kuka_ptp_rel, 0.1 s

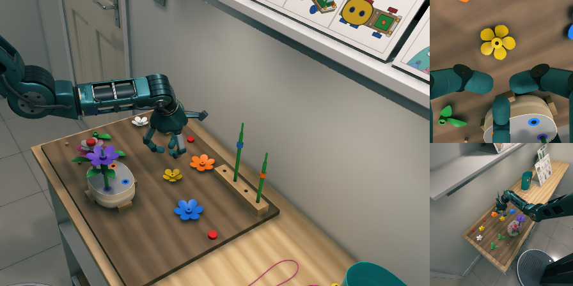R joints 16 26 65 32 -68 123, 562 -83 922, -2 0 -100, -82 -57 2, 19, tips 0 -18 136, 15 9 136, -15 9 137. Torso joints 840. Base. Camera 119 -850 1634, 49 62 -61, 82 -58 7

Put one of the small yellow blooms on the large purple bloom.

PTP_REL {A1 -0.08, A2 0.29, A3 -0.67, A4 0.07, A5 0.36, A6 -0.15}
GRIP(18.6)
